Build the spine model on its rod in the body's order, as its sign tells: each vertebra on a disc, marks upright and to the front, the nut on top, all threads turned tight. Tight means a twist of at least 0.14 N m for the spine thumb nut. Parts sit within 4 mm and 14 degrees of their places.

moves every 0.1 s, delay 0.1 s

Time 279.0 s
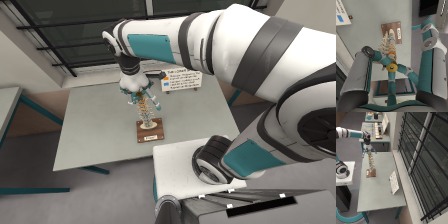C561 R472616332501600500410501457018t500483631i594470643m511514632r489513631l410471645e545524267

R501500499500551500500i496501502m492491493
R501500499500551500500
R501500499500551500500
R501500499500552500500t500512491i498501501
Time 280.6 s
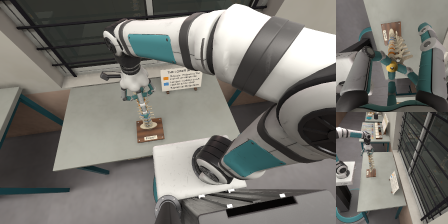C561 R472616332500600500589500545019t500483631i589471645m511514632r489514632l410471645e545524267

R501500499500551500500t500511492m492491492r508492493
R501500499500551500500
R501500499500545500500
R501500499500536500500
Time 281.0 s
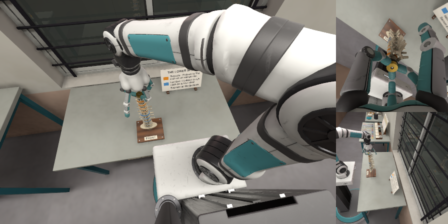C561 R472616332500600500596500473019t500483631i589471645m511514632r490514632l410471645e545524267

R501500499500522500500
hold
R501500499501501500500
hold
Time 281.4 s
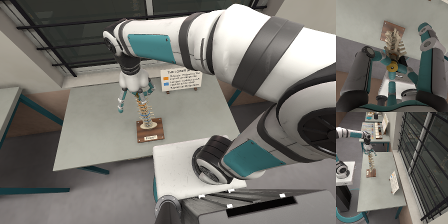C561 R472616332500600500589500455019t500483631i589471645m511514632r490514632l410471645e545524267

hold
R501500499500498500500t500510493m492492492r506492494
R501500499500497500500t500505497m496496497r503496498
R501500499500497500500t500499500m500499500r501500500
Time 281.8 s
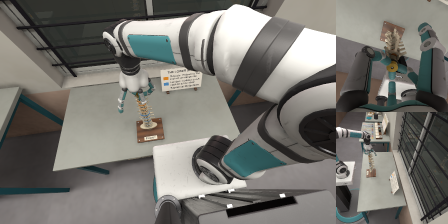C561 R471616332500600501590500456019t500483631i589471645m511514632r490514632l410471645e545524267

R501500499500495500500m501500500r500501500
R501500500500488500500
R501500500500478501500t500500499m500501500r499501500
R502500500500465501500t500498500m501501500r499502500
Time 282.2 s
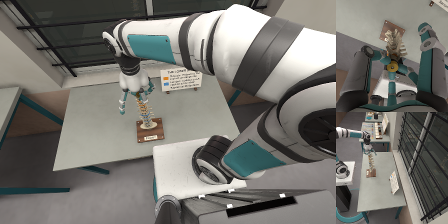C561 R471616332500600500596500473023t500482632i589471645m513516633r489515632l410471645e545524267

R502500500500454500500t500496499m502503499r498504499
R501500500500450500500t500496499
R501499500500450500500t500498500r499502500
R502499500500450500500t500499501i511496494l490497494
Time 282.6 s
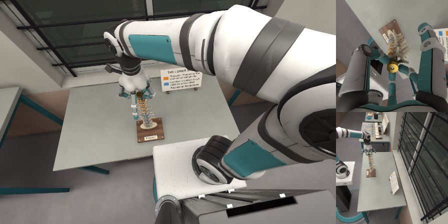C561 R472616332499600500590500544030t500477631i589471645m514518632r487519631l410471645e545524267

R502499500500449500500i513496492m500501501r499500501l487496492
R501499500500449500500i513496492l485495491
R501499500500450500500i513496491l486495490
R501499500500450500500i510497493m499500500l490497492
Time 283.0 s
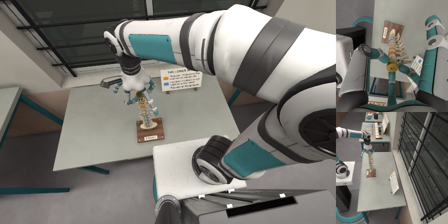C561 R472616332500600500534500594031t500477632i604466636m515519633r486519632l394465635e545524267

R501499500500449500500t500500501i508497493l494498495
R501500500500449500500l496499496
R501500500500450500500i502499497
R502499500500449500500i502499498
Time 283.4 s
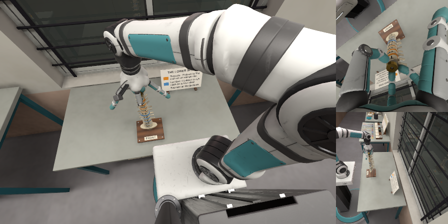C561 R472616332500600500459500591031t500477633i609464633m514519633r486519632l388464630e545524267

R502499499500448500500
R501499499500448500500
R501499500500447500500i504499496
R501499500500447500500
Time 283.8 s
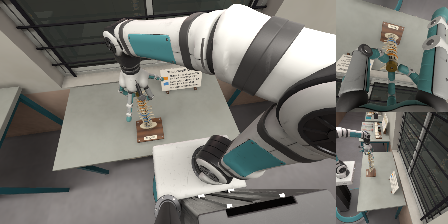C561 R472616332500600500406500534031t500477633i609464632m514519633r486519632l387463629e545524267

R501499500500447500500
R501499500500447500500i503499498
R501500500500447500500
R501500499500447500500i503499497
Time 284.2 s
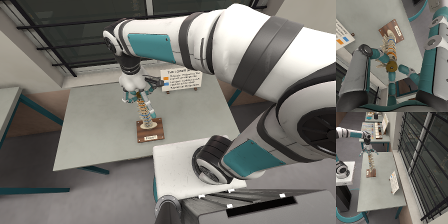C561 R472616332500600500411500455031t500477633i611464631m514519633r486519632l387463629e545524267

R501499499500448500500
R502499500500449500500
R502499500500450500500
R501499500500453500500
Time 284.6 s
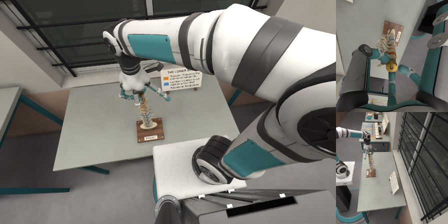C561 R472616332501600500468500405031t500477633i613463629m514519633r486519632l387463629e545524267

R501499500500460501500
R501499500500471501500
R501499499500486500500
hold
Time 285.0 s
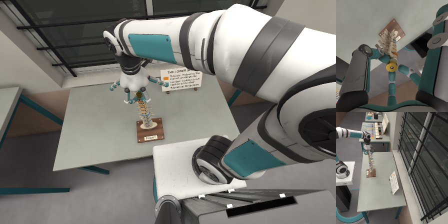C561 R472615332500600500512500401031t500477633i613463629m514519633r486519632l387463629e545524267

R501500500
hold
Rt500503500m499498500r501498500
Rt500505500m497496500r503496500
Rt500505500m497496500
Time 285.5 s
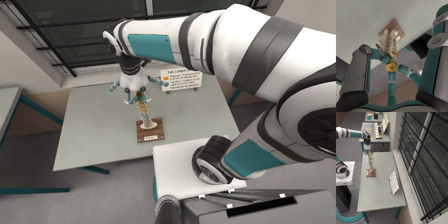C561 R472616332500600500511500401027t500479633i613463629m513518633r487517632l387463629e545524267

Rt500500499m497496500r503496500
Rt500499499m497496500r503496500
Rt500502498m499499498r501499499
Rt500510495i496501503m496495495r503496496l504501504
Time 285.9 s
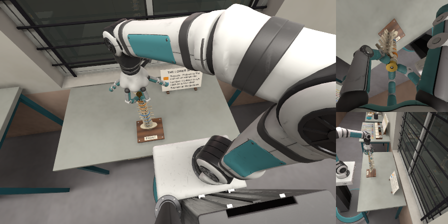C561 R472616332500600500511500401022t500479633i613463629m511515633r489514633l387463629e545524267

Rt500515490i494502505m494491491r506492491l506502505
R502499500500503500500t500516488i494502505m492489490r508490490l506502505
R502498499501514500500t500511493i494502505m495491494r505492494l506502505
R502498499501527500500t500511492i494502505m495490493r505492494l506502505
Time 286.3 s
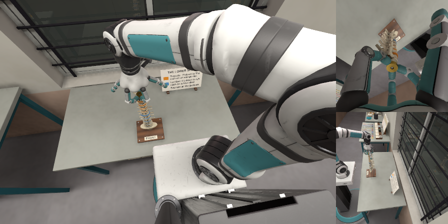C561 R472616332501600501502501400019t500483632i606465634m510515632r490514631l393465634e545524267

R502498499500540500500t500512491i494502504m494489492r506491493l506502505
R502499499500548500500t500514489i494502504m493488490r507490491l506502504
R502499499500551500500i494502504l506502504
R502498499500551501500i493502504m494488491l506502504
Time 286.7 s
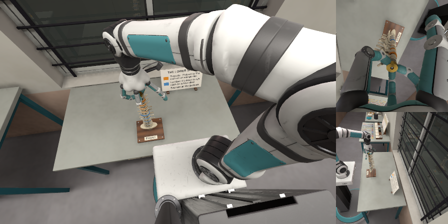C561 R472616332501600500440501420019t500483632i599468640m509515632r490514631l401468640e545524267

R502498499500552500500i493502504r507490492l506502504
R502498499500553500500i493502504
R502498499500554500500
R502498499500554500500t500513490i496502502l501500500
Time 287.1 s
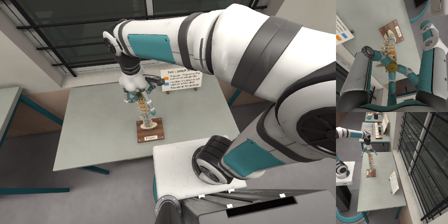C561 R472616332501600500401501487019t500483632i591470644m510515632r490514631l406470644e545524267

R502498499500554500500
R501498499500554500500
R501498499500554500500r506490492l502501501
R501498499501554500500
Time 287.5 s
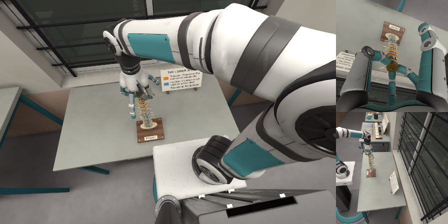C561 R472616332501600499422501563019t500483632i589471645m510515632r490514631l407470644e544524268

R501498499501553500500
R501498499500553501500
R501499499500552501500m495488491l502500501
R501499499500551500500
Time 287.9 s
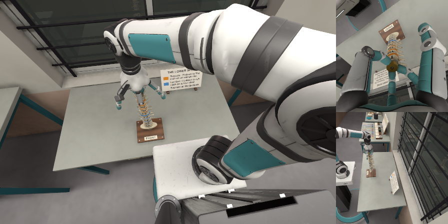C561 R472616332500600499492501600019t500483632i589471645m510515632r490514631l409471645e545524267

R501498499500551500500
R501498499500551500500
R501498499500550500500
R501498499500550500500
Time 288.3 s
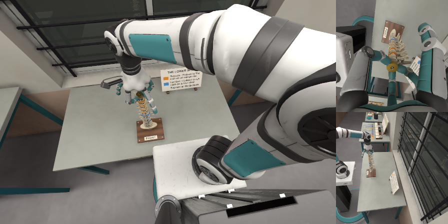C561 R472616332500600499563501577019t500483632i589471645m510515632r491514631l410470645e545524267

R501499500501551500500
R501498500501551500500
R501498500500550500500
R501499500500550500500
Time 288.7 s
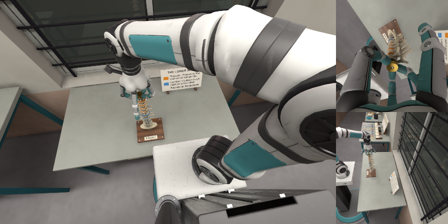C561 R472616332499600500599500512019t500483632i589471645m511515632r491514631l410470645e545524267

R501498500500546500500
R501498500500537500500
R502499500500525500500
R502498500500511500500m494488491r505489492
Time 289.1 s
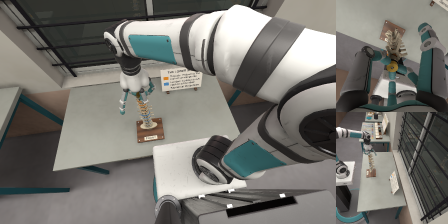C561 R472616332500600500590500457019t500483632i589471645m511515632r491514631l410470645e545524267

hold
hold
R502498500500499500500t500510493m495491493r504492494
R502498500500497500500t500503498m498497498r502497498
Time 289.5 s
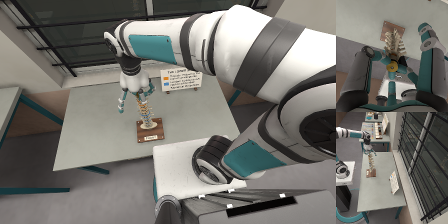C561 R472616332500600500589500455019t500482632i589471645m510515632r490514631l410470645e545524267

R501499500500497500500t500499500m501500500r500501500
R501499500500496500500m501500500
R501499500500488500500t500500499m501500499r500501499
R501499500500478500500t500500499m501500499
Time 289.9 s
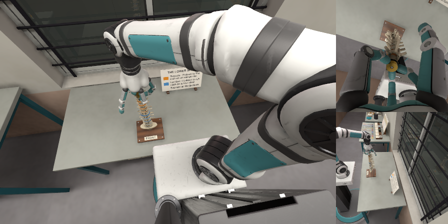C561 R472616332500600500594500465023t500480633i589471645m511516632r489515632l410470645e545524267

R501499499500465500500t500497499m502502499r499502499
R501499499500455500500t500496500m502503500r498503500
R502500500500451500500t500497500r498503500
R502500500500450500500i506498497l495498497
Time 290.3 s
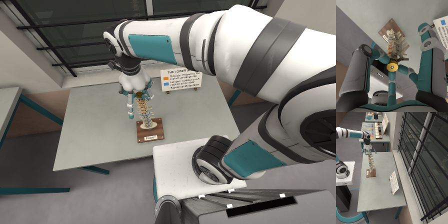C561 R472616332500600500597500526029t500477632i589471645m513518632r488517631l410470645e545524267

R501499500499449500500i513496492r499501500l487496492
R501499500499449500500i513496492r499501501l487496492
R501500500500450500500i513496492l487496491
R501500500500450500500i509497493l488497491
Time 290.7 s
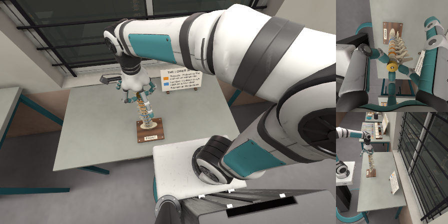C561 R472616332500600500551500586031t500477632i603467637m514519632r486519632l397466637e545524267

R501499500500449500500i509497493l491497493
R501499500500449500500i507497494l494498495
R501499500500449500500
R501499499499448500500
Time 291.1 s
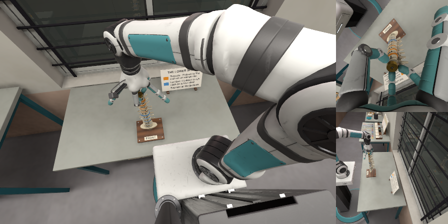C561 R472616332500600500476500597031t500477632i613463629m514519632r486519632l388463630e545524267

R501499499499448500500
R501500500500447500500
R501500500500447500500
R501499500500447500500
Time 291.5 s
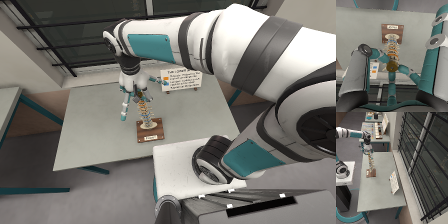C561 R472616332501600500414501550031t500477632i613463629m514519632r486519632l387463629e545524268

R501499500500447500500
R502499500500447500500
R502499500500447500500
R501499500500447500500
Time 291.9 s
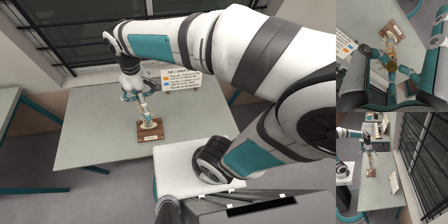C561 R472616332501600500404501472031t500477632i613463629m514519632r486519632l387463629e545524267

R501500499500448500500
R501500499500449500500
R501499500500449500500
R501499500500450500500
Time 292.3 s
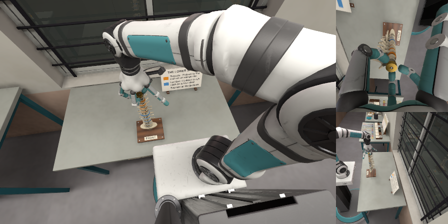C561 R472616332501600501452501412031t500477632i613463629m514519632r486519632l387463629e545524267

R501499500500453500500
R502499500500461500500
R502499500500473500500
R501500500500487500500
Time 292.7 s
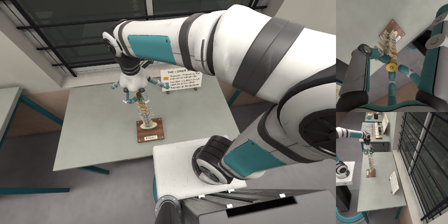C561 R472616332501600501508501400031t500477632i613463629m514519632r486519632l387463629e545524267

hold
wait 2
Rt500502501m499498501r501498501
Rt500504501m498496501r503496501
Rt500505500m497496500r503496500
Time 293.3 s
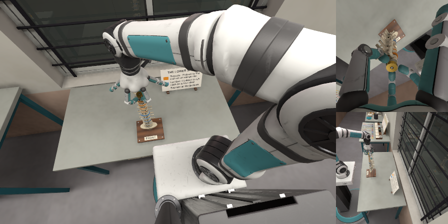C561 R472616332501600501511501401029t500478633i613463629m513518633r487518633l387463629e545524267

Rt500505500m497496500r503495500
Rt500500499m497496500r502498500
Rt500504496i499501501m498497497r503496496l501500500
Rt500510492i496501503m495493493r506492492l503501503
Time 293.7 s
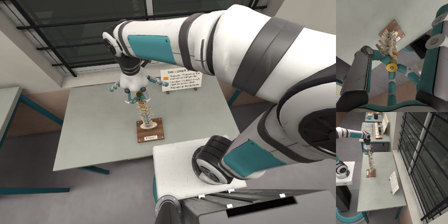C561 R472616332501600501511501401022t500480633i612463630m511514633r489515633l388463630e545524267

R501499500t500515488i494502506m492489489r509488488l506502505
R501498500500504501500t500515489i494502505r508488490l506502505
R501498499500516501500t500512492i494502505m494492493r506490492l506502505
R501498499500529500500t500509494i494502505m495493495r505491494l506502505
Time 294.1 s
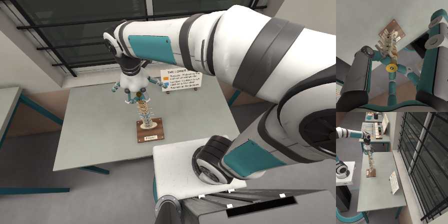C561 R472616332500600501500501400019t500482631i606466635m510513631r490515632l394465635e545524267

R501498500500540500500t500510493i494502504m494493494r505490493l506502504
R501498500500547500500t500512491i494502504m493491492r506489491l506502504
R502498499500550500500t500514490i494502504m492490491r507487490l506502504
R502498500500551500500i494502504l507502504
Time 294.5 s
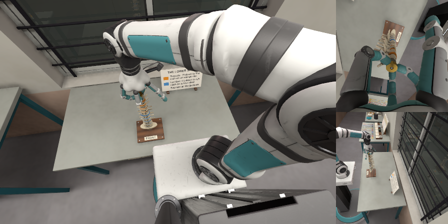C561 R472616332501600500438501422019t500482632i599468640m510513632r490515632l401468640e545524267

R501498500500552500500i495502503
R501498500500553500500t500513490
R501498500500553500500l504502502
R502498500500553500500i498501501m493491492r506487491
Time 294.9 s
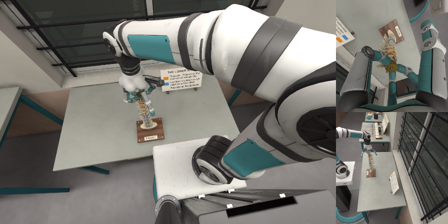C561 R472616332501600500401501490019t500483632i594470643m510513632r490515632l407470643e545524268

R502498499500553501500
R502498499500553501500t500512491i498501501l503501501
R502498500500553500500
R502499500500553500500
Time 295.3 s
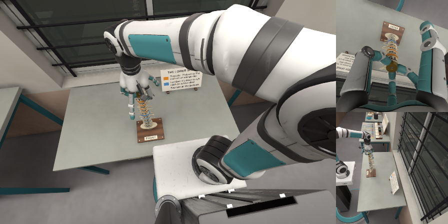C561 R472616332500600500424500565019t500483632i592471644m510514632r490515633l411471645e545524267

R502499499500553500500i498500501
R502498499500553500500
R502498499500552500500
R502499499500551500500
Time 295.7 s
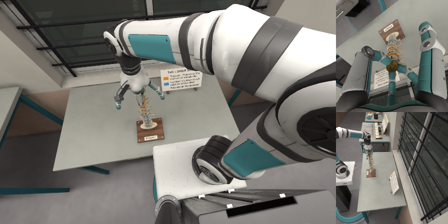C561 R472616332500600500494500600019t500483632i590471645m510513632r490515632l412471645e545524267

R502499499500551500500
R502498499500551500500
R502498499500550501500
R502499499500550501500
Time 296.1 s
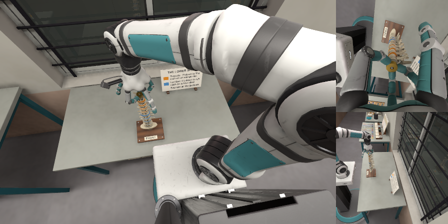C561 R472616332500600500565501576019t500483632i590471645m511513632r490515632l412471645e545524267

R501499499500551500500
R501498499500551500500
R501498499500551500500
R501499499500550500500
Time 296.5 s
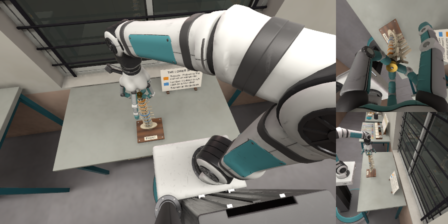C561 R472616332499600500600501509019t500483632i590471645m511513632r490515632l412471645e545524267

R501498499501545500500t500511491m492492492
R501498499501536500500
R501499499500523500500
hold
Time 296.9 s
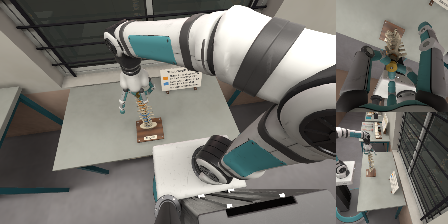C561 R472616332500600500590500456019t500482632i590471645m510513632r490515632l412471645e545524267

R501498499500502500500
hold
Rt500512492
R501498499500499500500t500506496m496496497r503494496
R501498499500498500500t500499500m500499500r500499500
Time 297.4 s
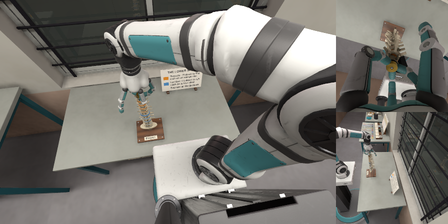C561 R472616332500600500589500455019t500482632i590471645m510513632r490515632l412471645e545524267

R501499499500498500500m500501500r500501500
R501499499500497500500m500501499
R501499500500491500500t500500499m500501499r499500499
R501499500500483500500t500499499m500501499r499501499
